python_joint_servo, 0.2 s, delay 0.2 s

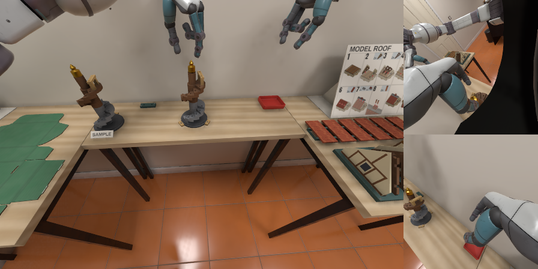R joints 140 64 -83 91 -75 71 -165, 789 -344 306, -10 27 -96, 94 34 0, 22, tips 21 28 153, 23 88 155, 9 54 93. L joints 135 27 -76 76 130 -95 -65, 743 8 298, -1 -2 -100, 56 83 -2, 33, tips 21 -21 153, 21 -95 155, 9 -55 92. Torso joints 286. Base. Camera 256 -6 434, 68 -4 -73, -6 -100 0
right.servo_j([2.451, 1.124, -1.446, 1.592, -1.300, 1.236, -2.888])
right.gripper.move(0.022)
right.move_thumb(0.021, 0.028, 0.153)
right.move_index(0.023, 0.088, 0.155)
right.move_middle(0.009, 0.054, 0.093)
left.servo_j([2.350, 0.466, -1.323, 1.319, 2.266, -1.663, -1.140])
left.gripper.move(0.033)
left.move_thumb(0.021, -0.021, 0.153)
left.move_index(0.021, -0.095, 0.155)
left.move_middle(0.009, -0.055, 0.092)
torso.move(0.286)
base.move(0.000, 0.000, 0.000)

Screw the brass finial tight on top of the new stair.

right.servo_j([2.448, 1.125, -1.447, 1.591, -1.300, 1.233, -2.890])
right.move_thumb(0.021, 0.029, 0.153)
right.move_index(0.022, 0.088, 0.154)
left.servo_j([2.374, 0.569, -1.287, 1.453, 2.313, -1.681, -1.070])
torso.move(0.287)
